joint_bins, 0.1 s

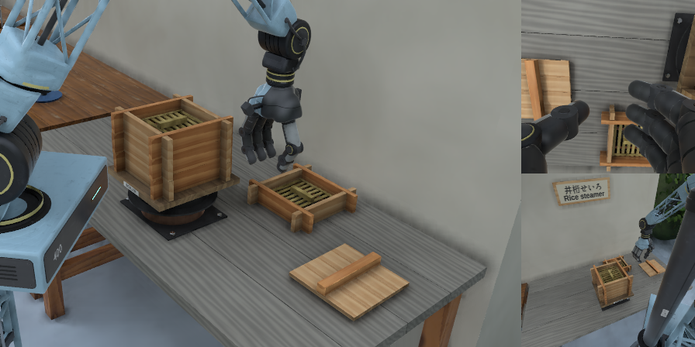R joints -12 25 31 114 -16 46 -84, 512 353 260, -2 1 -100, -72 70 2, 43, tips 0 -35 175, 30 32 178, 0 32 178, -30 32 178. Torso joints 473. Base. Camera 535 -851 847, -3 89 -46, 100 7 6

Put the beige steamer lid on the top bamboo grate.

130 138 121 124 126 122 119 71 128 128 128 128 128 128 128 128 128 128 128 128 128 128 128 128
